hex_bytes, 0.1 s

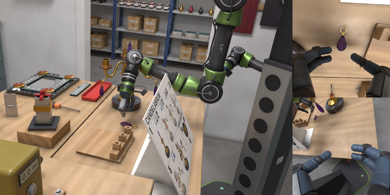R 351 464 1329, -71 68 -18, 5 31 95, 44, tips 0 -31 129, 12 30 131, -12 30 131. L -43 546 1072, 0 100 0, -26 0 -97, 42, tips 0 30 129, 12 -29 131, -12 -29 131. Base. Camera 602, 3 39 92, 100 -9 0

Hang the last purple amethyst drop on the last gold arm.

800800800800800800A70800800800800800800800800800800800800800800800AA8800800800800800800800800800800800800
